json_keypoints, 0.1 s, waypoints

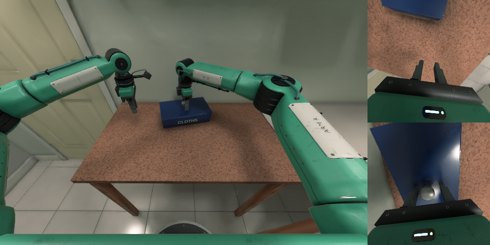R 722 -8 84, 0 0 -100, -98 -22 0, 56. L 606 233 148, 0 0 -100, -98 -22 0, 28. Base. Head 0 43. Camera 139 1 496, 73 0 -68, 0 -100 0
{"right": {"points": [721.9, -7.1, 203.9, 758.9, 0.7, 83.8, 684.6, -15.9, 84.0]}, "left": {"points": [605.2, 233.1, 268.4, 582.1, 227.3, 148.4, 629.2, 238.0, 148.5]}, "base": [0.0, 0.0, 0.000], "head": [0.000, 0.749]}

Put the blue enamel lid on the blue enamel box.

{"right": {"points": [720.4, -10.6, 240.7, 757.2, -3.0, 120.5, 682.8, -19.4, 120.9]}, "left": {"points": [605.1, 232.9, 268.4, 582.3, 227.2, 148.3, 629.3, 237.9, 148.5]}, "base": [-0.4, -0.1, 0.000]}
